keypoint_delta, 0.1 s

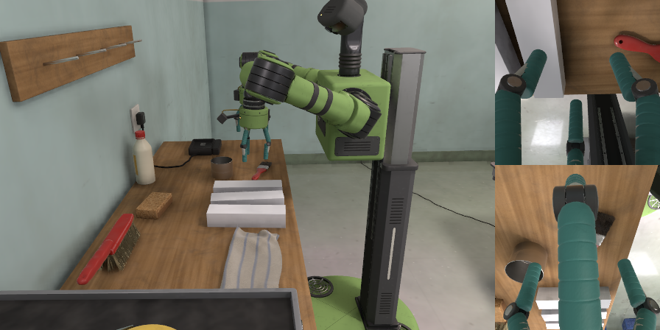R 5 394 1361, 0 100 0, 86 0 51, 97. L 4 409 1128, -5 100 -2, -40 0 92, 66. Camera 519, -1 36 93, 100 3 0

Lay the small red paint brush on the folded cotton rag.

R496477562493501509513499493 L500517567517500507505500503
